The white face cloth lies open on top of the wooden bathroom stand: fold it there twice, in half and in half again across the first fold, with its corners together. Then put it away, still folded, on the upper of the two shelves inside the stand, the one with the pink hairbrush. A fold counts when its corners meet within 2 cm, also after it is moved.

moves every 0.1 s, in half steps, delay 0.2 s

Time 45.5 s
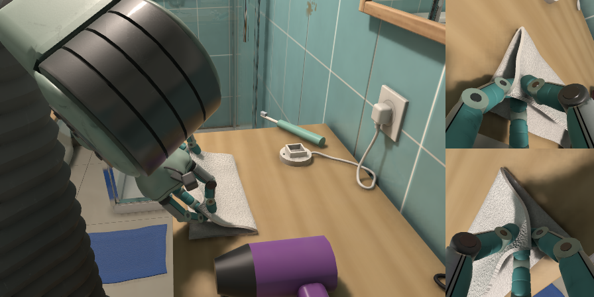C531 R488603370559579514423561482001t500491647i503507647m493506648e481524306 L480603419582556490556417494000t500508647i502497646m493494647e368571456

R490508498
L494504502502498499500
hold
hold
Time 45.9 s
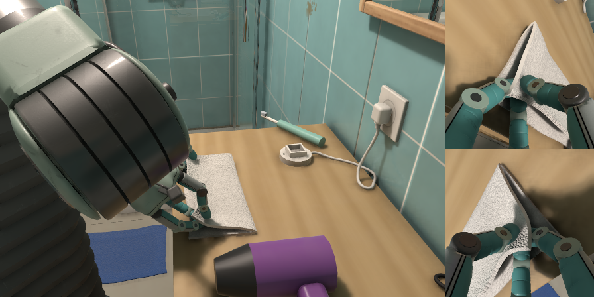C531 R486605370564575517428566481001t500491647i503507647m493506648e477529305 L478605418583556492556417496000t500508647i502497646m493494647e366573454

hold
Ri464475459 Li465522460m539524459
R497494497t500524483i473480472m530480471 L496496502t500476483i475517473m530519472
Rt500504494i495493491m508493490 Lt500497495i497504493m508506491
Rt500489499i513504499m490503498 Lt500512500i515494500m491496499
R499494498t500487500i517505500m487505499 L496496502t500513500i518492501m488495500
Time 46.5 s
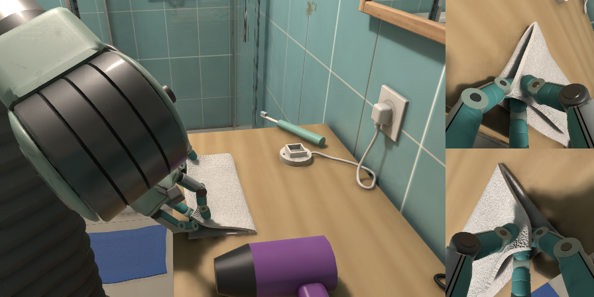C531 R486605370564575517428566481002t500490646i503507646m493506647e477529305 L478605418583556493556417496000t500510646i502496645m492494647e366573453

R496494500t500487502i518506502m487506501 L494494501t500512501i519492502m487494501
R483492496t500494501i509502501m493504501 L480494500t500505501i508496502m493497501
R464494492t500500501i502500501m498501501 L463494501t500501500m498499500
R444496487t500502500m501500500 L442496503t500499500i499501500m501500500
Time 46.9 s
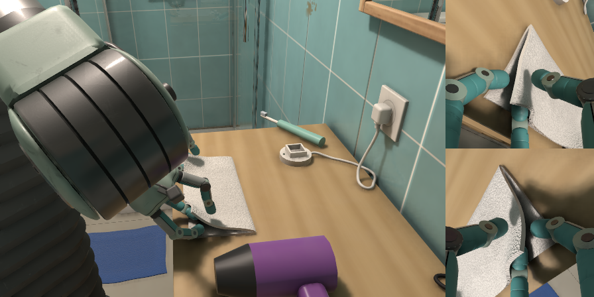C531 R486605370564575517428567481031t500476647i520512646m480511646e477529305 L477605419583556493556417495031t500524647i521488647m480489646e365573454

R434496483 L433498505
R446496486e486518497 L445498504t500499500
Re507506510 L466498502i499500500
Re526496524
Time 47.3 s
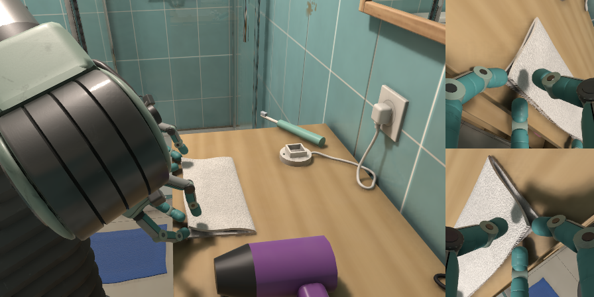C531 R478604368564575517428566481028t500478647i519511647m481511646e473532303 L469605420583556493556417495029t500522647i520489647m481489646e358575456

Re532492528
Re532490530
Re530490529
R496494502504506498500t500493500i506503500m494503500e522498525 L498492501t500507500i506497500m494497500
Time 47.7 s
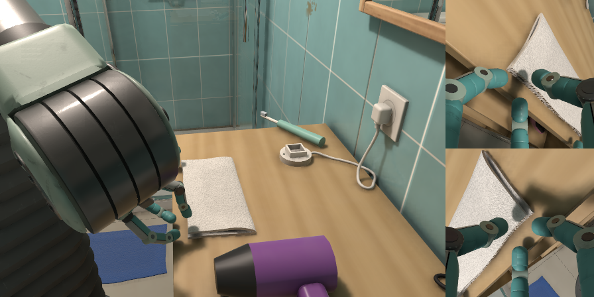C531 R476604367564575517428567481028t500478647i519511647m481511646e477532307 L468605420583556493556417495029t500522647i519489647m481489646e356575456

R501488506510524498500t500485500i513508500m487507500e506516519 L502484506502502504500t500515500i513492500m487492500
R504482514520546496500t500481500i517510500m483510500 L510472513501502508500t500522500i520489500m481489500
R508474523531570495500t500486500 L517460519501504513500
R511468530540586491500 L521452524502504514500m491495500
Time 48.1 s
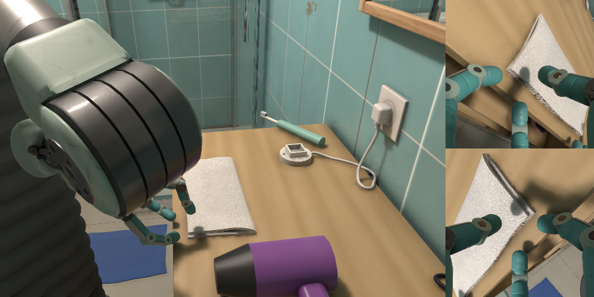C531 R477603368567573514427568491054t500464647i530517647m470517647e478533310 L468604420582557493557418495056t500537647i531482647m469482647e358574457

R512464534545596487500 L523446527501506517500
R512464534545600483500 L523444529502506519500m498499500
R514468533545602478500 L522442530502506519500e558458534
R517472530543594484500 L521442528503506516500
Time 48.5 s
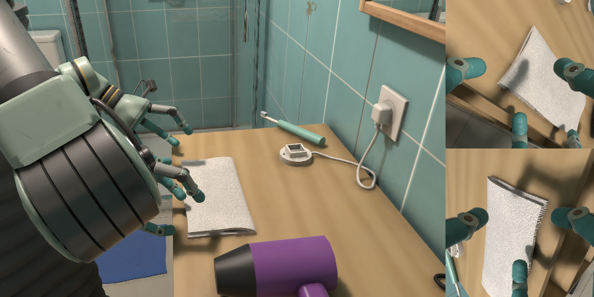C531 R479599373572569496438568539070t500457647i537521647m463522646e464551312 L472597424576564491564423493075t500546647i540478647m461477647e365569463

R518478527543572499500 L518438531502506514500
R520482526544548516500 L518436536502506510500
R521486528545530528500 L519432538501506508500
R524490531546522535500e515502515 L517432539502506506500
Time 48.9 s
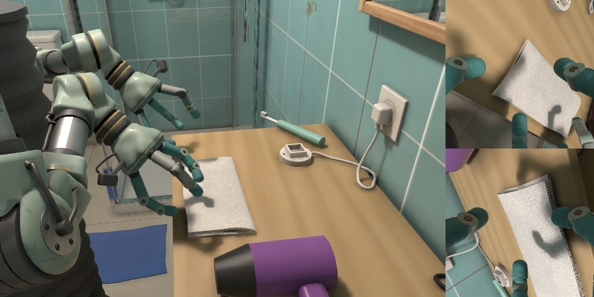C531 R482595377569570481465556575070t500457647i537522647m463522646e443569320 L475588429571570490569429490076t500546647i540477647m460477647e373563468

R523494534543520540500e520504520 L515432539502506506500
R524498535538520542500e520508531 L513432540501506506500
R523500538532520545500e517514545 L511432541501506506500
R523502538529522546500e545500539 L512432543501506506500
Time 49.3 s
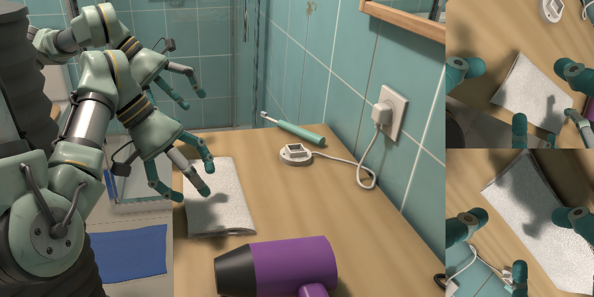C531 R486595382552585491466530589070t500457647i537522647m463522646e444570323 L478578435568572488571431487076t500546647i540477647m460477647e378555474

R523502538525524548500e586472522 L511432541
R525502537519526549500e620444505 L513432540502504504500
R525500537513526551500e633424501 L513432540502506504500
R523500534508526549500e624420505 L512434538502506506500
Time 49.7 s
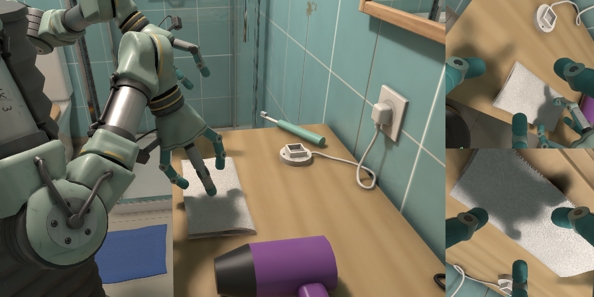C531 R490597389525597500474507596070t500457647i537522647m463522646e454567327 L480567442565575487573433484076t500546647i540477647m460477647e382547480

R519498529503524542500e601430513 L511442535
R514498522502520534500e570452515 L506454528500504504500
L501468517
hold
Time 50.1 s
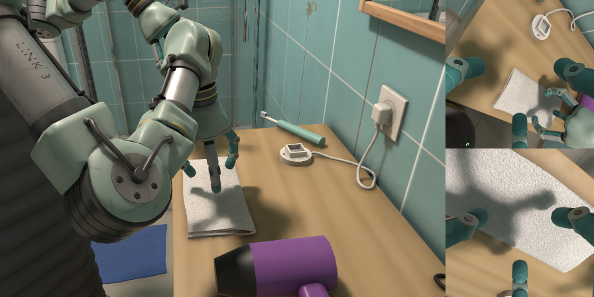C531 R492597393505600500485501599070t500457647i537522647m463522646e471556328 L482560447563576486574435482076t500546647i540477647m460477647e385539485

R499496503 L496492502500500500500
L497496499
R498496501500500500500
hold
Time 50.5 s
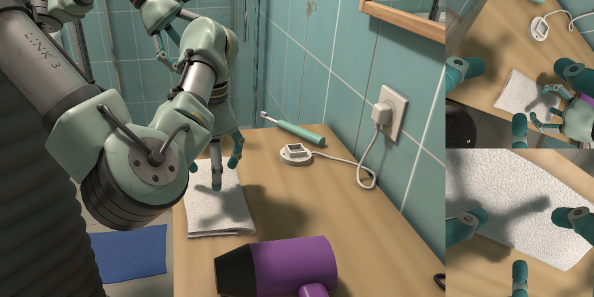C531 R493597394500600500487500599070t500457647i537522647m463522646e473555329 L482558448563577485574436482076t500546647i540477647m460477647e386537486

hold
R497510499
R496522500
R496532500
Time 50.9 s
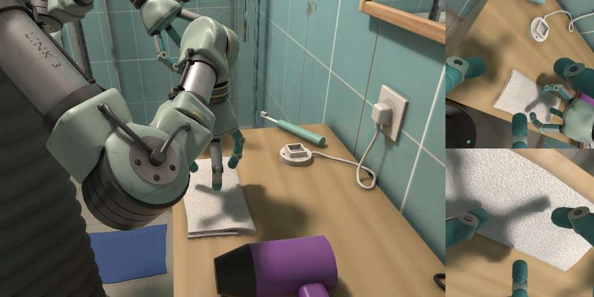C531 R493598395500600500487500599070t500457647i537522647m463522646e473555329 L483558448563577485574436482076t500546647i540477647m460477647e386537486

R496536500
R496536500e463536516
R496536500500496500500
R500526500500478500500
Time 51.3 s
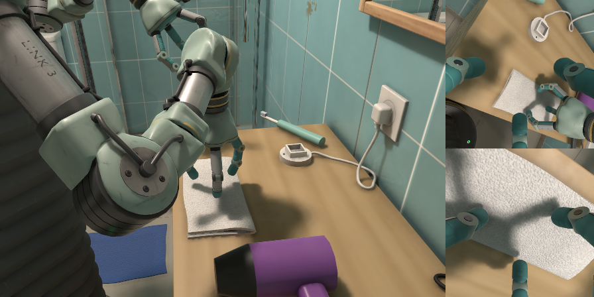C531 R492604395500600500487500599070t500457647i537522647m463522646e469559330 L482558448563577485574436482076t500546647i540477647m460477647e386537485

R507514501500456500500e485518515
R513502501499432498500e496510515
R518500501499414498500e499508518
R518500501499404498500e499508518
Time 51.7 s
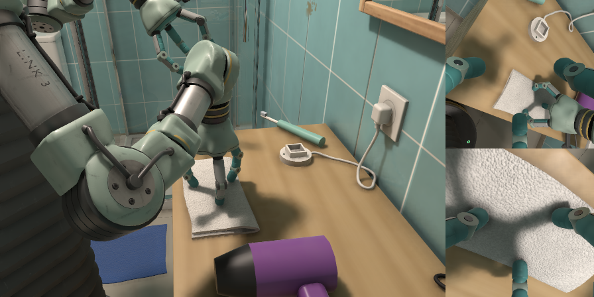C531 R493606395500600500470500595070t500457647i537523647m463522646e466562332 L482558448563577485574436482076t500546647i540477647m460477647e386537485

R516500502500400500500i500498500e498508516
R513500501500400500500e498508516
R509498500500400500500e497508512
R504498500499400498500i501498500e496508511
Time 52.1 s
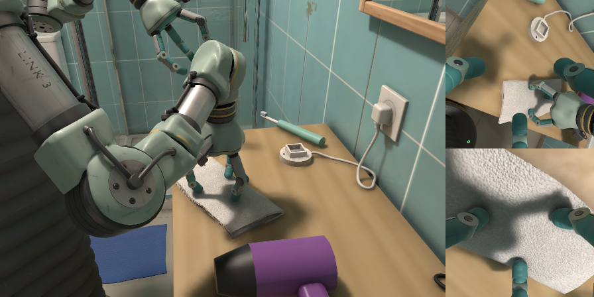C531 R496607395499600500428500569070t500457647i537522646m463521646e466563334 L482558448563577485574436482076t500546647i540477647m460477647e386537485

R497498499499402498500m500500501
R491500500499406498500
R484498498500410500500i502498500e505494491
R481500497500418500500e505492487
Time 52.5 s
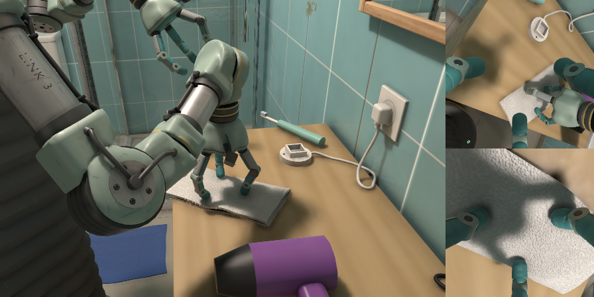C531 R497606395500600500403500525069t500457647i536522646m463521647e465564334 L482558448563577485574436482076t500546647i540477647m460477647e386537485

R481498497500428500500m500501500e503492488
R486500497500448500500
Ri502500501
R493500499
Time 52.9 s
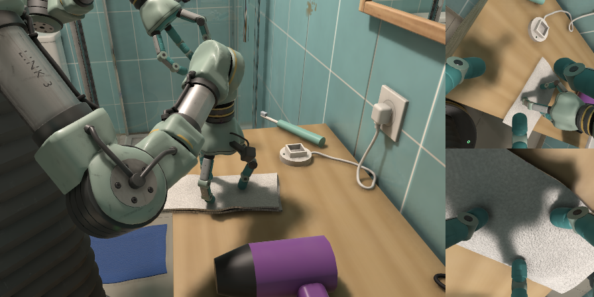C531 R495606395500600500401500485069t500457647i537520646m463521647e466562333 L482558448563577485574436482076t500546647i540477647m460477647e386537485

hold
Rm499502500
Ri503501501
hold
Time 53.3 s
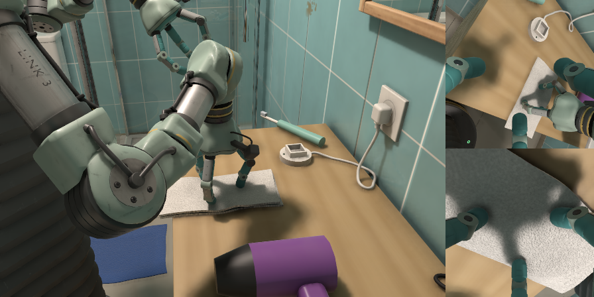C531 R495606395500600500402500480069t500457647i537521647m463521647e466562332 L482558448563577485574436482076t500546647i540477647m460477647e386537485

R490500498
R486500497m499502499
R481500497i503502500
R480496498
R481482497
R484464498501500497500t500504500i497500501m503498501
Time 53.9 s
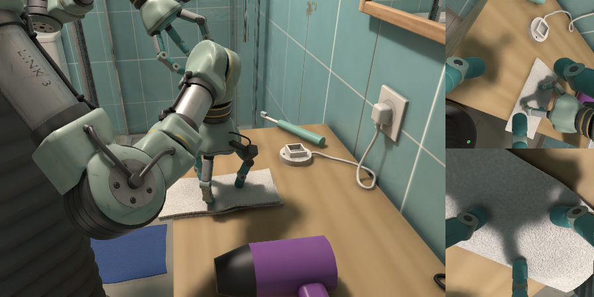C531 R493607395500600500402500479070t500457647i538520647m463522646e466562332 L482558448563577485574436482076t500546647i540477647m460477647e386537485

R481456497504502485500t500507498i490496498m508494499e508486483
R474458496505502467500t500521494i472485491m526484492e485502480
R463470494507504451500t500532488i460477479m538477480e446530480
R456478493509504440500t500494502i507504502m493504502e415546480
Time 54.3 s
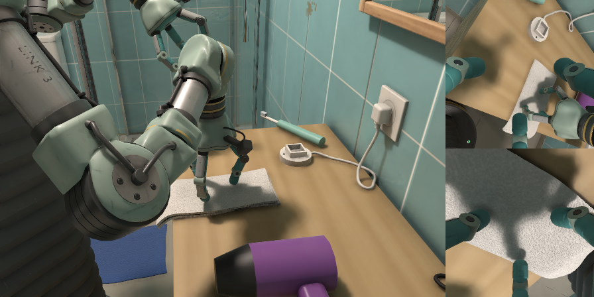C531 R491602394506600501402506480048t500467644i527515644m473516644e467560329 L483558448563577485574436482076t500546647i540477647m460477647e386537485

R451484493509504435500m480512508
R450486491509504431500
R448488492509506431500
R451490493511504430500
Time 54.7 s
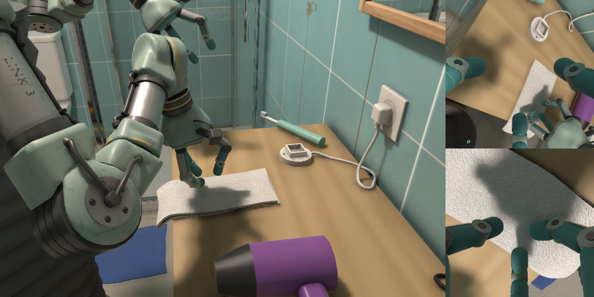C531 R486599394534594504408534482050t500464646i527516645m472516646e453567325 L482558448563577485574436482076t500546647i540477647m460477647e386537486

R451492493512500432500t500501499
R447494493513492435500t500500499
R436496488514470448500t500500501
R426500484516448461500t500499501
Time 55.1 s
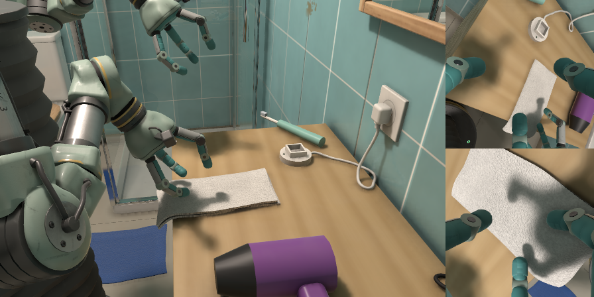C531 R479598393565576507425565486061t500462646i533519646m467519647e445567319 L482558448563577485574436482076t500546647i540477647m460477647e386537485

R421508480515430474500
R423518479514426481500
R433536481510440487500
R443552485507458491500
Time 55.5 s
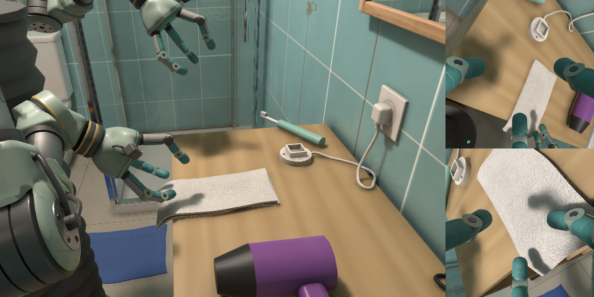C531 R469598391575559531446581476061t500461647i533519646m467519647e454555308 L482558448563577485574436482076t500546647i540477647m460477647e386537485

R459562491
R472562495503490497500e496512511
R484544498
hold
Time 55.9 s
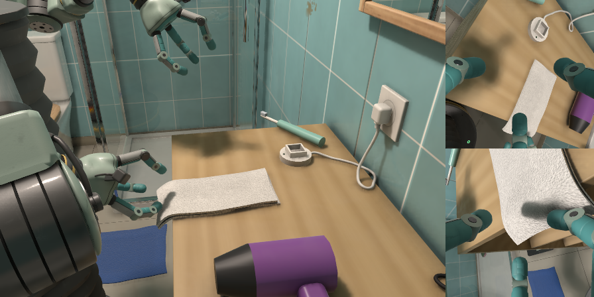C531 R461606390568554549457584468061t500461647i533519646m467519647e457551306 L483558448563577485574436482076t500546647i540477647m460477647e386537486

R496508500
hold
hold
hold
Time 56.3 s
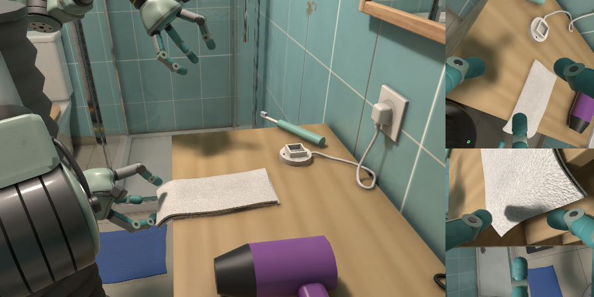C531 R460611389568553550457585468061t500461647i533519646m467519647e457552307 L482558448563577485574436482076t500546647i540477647m460477647e386537485

hold
R499508498496510506500t500496500i504502500m496502500
R502518499492518512500
R508522499493524514500
R513516499494524511500
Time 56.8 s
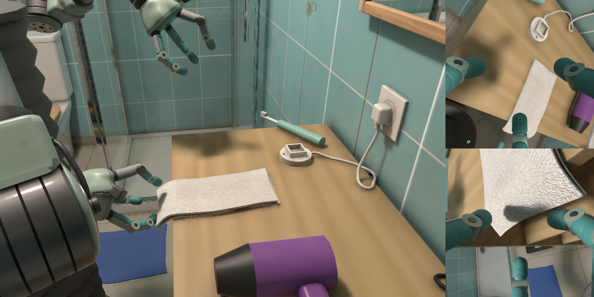C531 R460612389569554548456584469065t500459647i535520646m465520647e455554308 L482558448563577485574436482076t500546647i540477647m460477647e386537485

R521506498495522509500
R528494499496520506500
R529484501497518503500
R527474501498514501500
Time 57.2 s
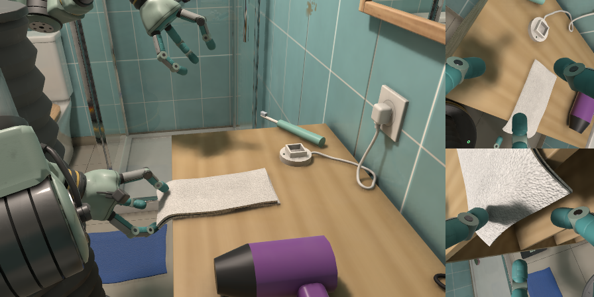C531 R462614389570560538447580472069t500457647i537521646m463521647e453556309 L482558448563577485574436482076t500546647i540477647m460477647e386537485

R522468501500510500500
R516466502
R509472500
hold
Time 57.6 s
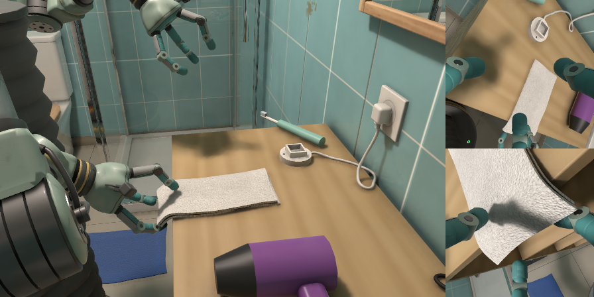C531 R467611389572562532444579475069t500457647i537521646m463521647e453556309 L482558448563577485574436482076t500546647i540477647m460477647e386537485

hold
hold
hold
R496506500t500496500i503502500m496502500
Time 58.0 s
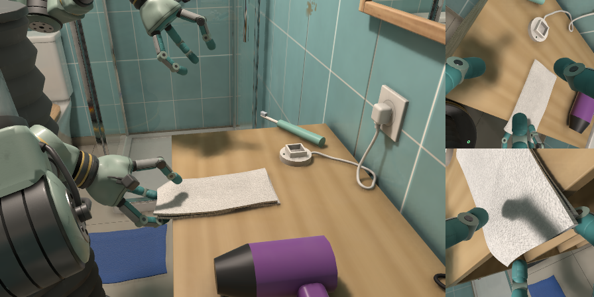C531 R468609389572561532444579476069t500457647i537521646m463521647e453556309 L482558448563577485574436482076t500546647i540477647m460477647e386537485

R496516500t500489500i510506500m490506500
R494526501497502503500m491505500
R496526500497504508500
R499520503495510513500
R505512502494514516500
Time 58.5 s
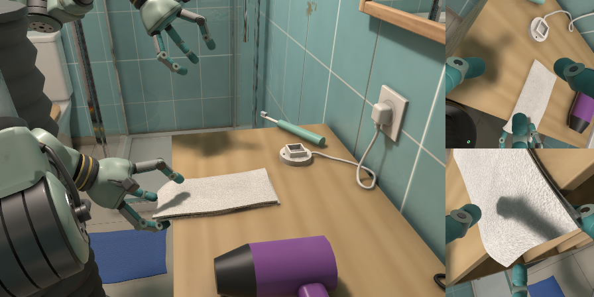C531 R467611389572562531443578476089t500447647i546526646m455526647e453557309 L482558448563577485574436482076t500546647i540477647m460477647e386537485

R511504504494520516500
R515500504495522513500
R518496505496520511500
R517492504497516508500
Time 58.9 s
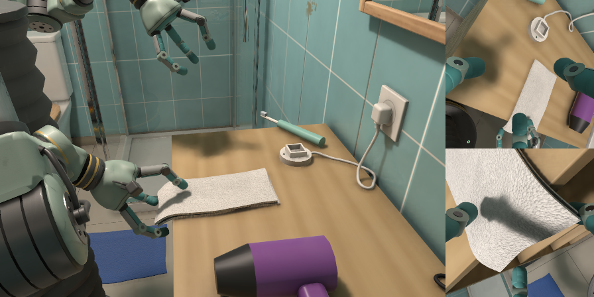C531 R468614389569568524435573478091t500446647i547527646m454527647e451559311 L482558448563577485574436482076t500546647i540477647m460477647e386537485

R512482502499512503500
R504472500
R500464500501504497500
R496464500
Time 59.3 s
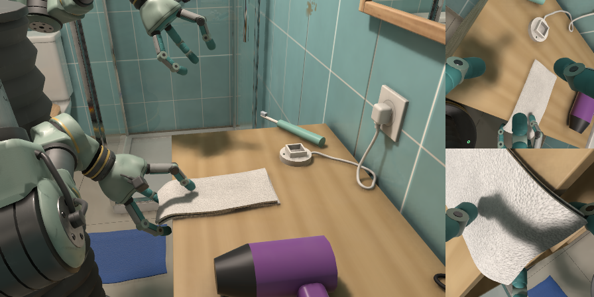C531 R471613390568571517431570483091t500446647i547527646m454527647e449561313 L482558448563577485574436482076t500546647i540477647m460477647e386537485

R496472500
hold
hold
hold
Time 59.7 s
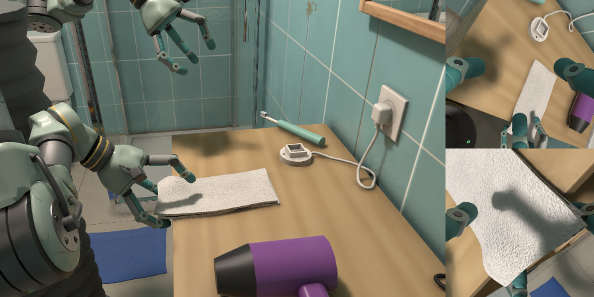C531 R471608390569571516431571484091t500446647i547527646m454527647e448561312 L482558448563577485574436482076t500546647i540477647m460477647e386537485

hold
R497498499t500504500i496498500m504498500
R497500499t500505500i495497500
Rm504497500
R496500500t500505500i495497500m504497500
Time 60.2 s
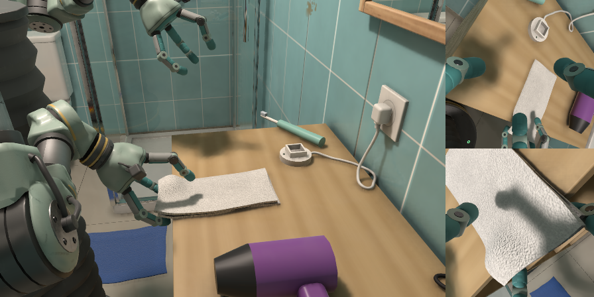C531 R471608390569571516431571484086t500449647i544526646m456526647e448561312 L482558448563577485574436482076t500546647i540477647m460477647e386537485

R496498500t500505500i496497500m504497500
Rt500505500i496497500m504498500
R496496500t500505500i496498500m504498500
Rt500505500i496498500m504498500
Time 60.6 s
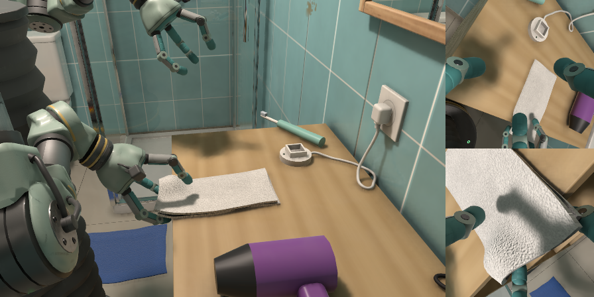C531 R471608390569571516431571484074t500455647i539522646m460523647e448562312 L482558448563577485574436482076t500546647i540477647m460477647e386537485

R496496500t500505500i496498500m504498500
R496498500t500506500i496498500m504498500
R495498498t500506500i496498500m504498500
Rt500506500i496498500m504497500
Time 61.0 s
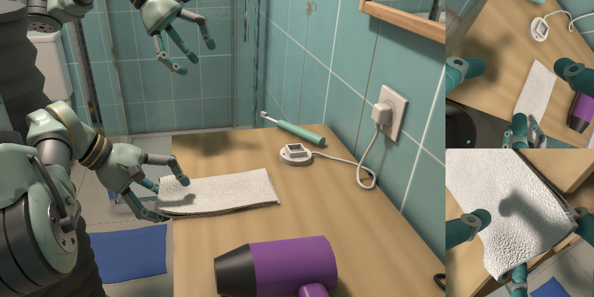C531 R471608390569571516431571484064t500462647i535520646m465520647e447562312 L482558448563577485574436482076t500546647i540477647m460477647e386537485

R495498498t500506500i496498500m504497500
R496496500t500506500i496498500m504497500
R494496501t500506500i496498500m505498500
Rt500506500i496498500m505498500
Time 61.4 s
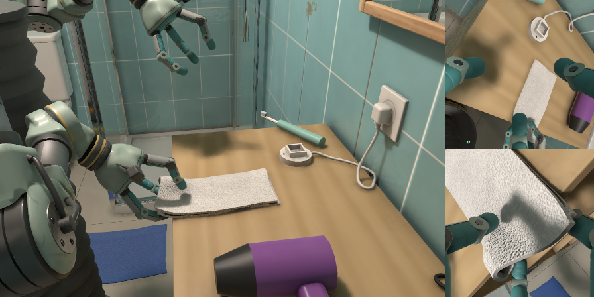C531 R470608389569571516431571484051t500470647i530518646m469517647e447562312 L482558448563577485574436482076t500546647i540477647m460477647e386537485

Rt500506500i496498500m505498500
R496498500t500506500i496498500m504497500
Rt500506500i496498500m504497500
R495498498t500506500i496498500m504497500
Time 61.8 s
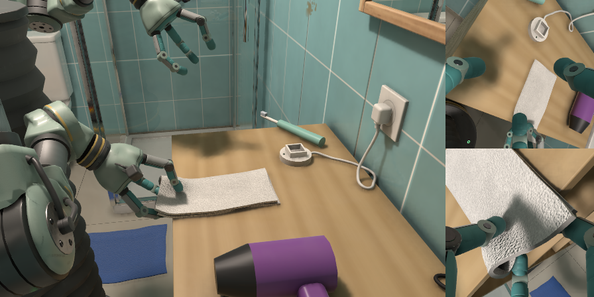C531 R470608389569571516431571484039t500477647i526515646m475515647e447562312 L482558448563577485574436482076t500546647i540477647m460477647e386537485

Rt500506500i496498500m505497500
Rt500506500i496497500m505497500
R496496500t500506500m505497500
R494498501t500506499i496497500m505497499
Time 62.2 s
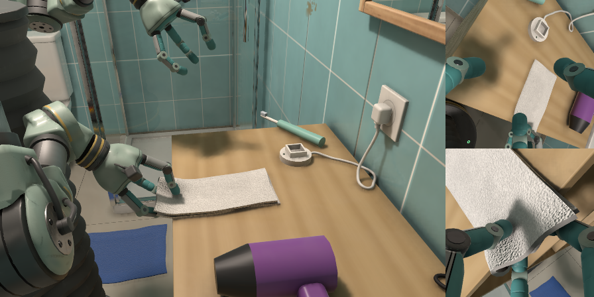C531 R469608389569571516431571484026t500485647i521513646m480512647e447562312 L482558448563577485574436482076t500546647i540477647m460477647e386537485

Rt500507499i496498500m505497499
Rt500507499i496498500m505497499
R495498498t500506499i496498500m505497500
Rt500502499i496497500m505497499
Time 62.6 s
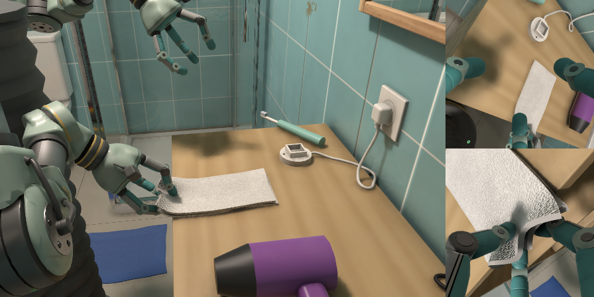C531 R469608389569571516431571484018t500489648i518510647m483510647e446562312 L482558448563577485574436482076t500546647i540477647m460477647e386537485

Ri495497500m506496499
R496498500i495497500m505496499
Ri494497499m503498498
R496496500i494496499
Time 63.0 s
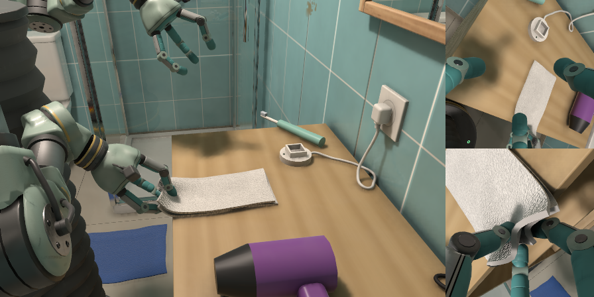C531 R469608389569571516431571484015t500489648i514508648m484510648e446562312 L482558448563577485574436482076t500546647i540477647m460477647e386537485

R498490501i493496499
R500484500i493496499
R503478501t500516492i482490489m517489491
R503478501t500528482i469482473m532481476
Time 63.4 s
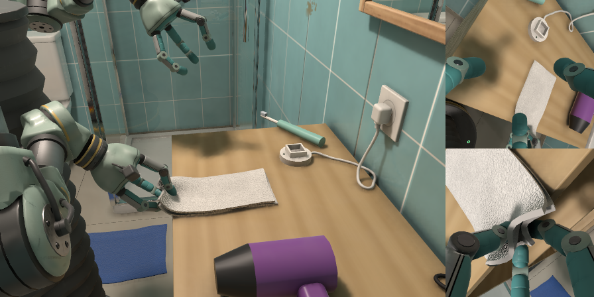C531 R469608389569571516431571484014t500488648i512507649m484510647e446562312 L482558448563577485574436482076t500546647i540477647m460477647e386537485

R502482499t500536473i460477459m540476463
hold
Ri463476461
hold
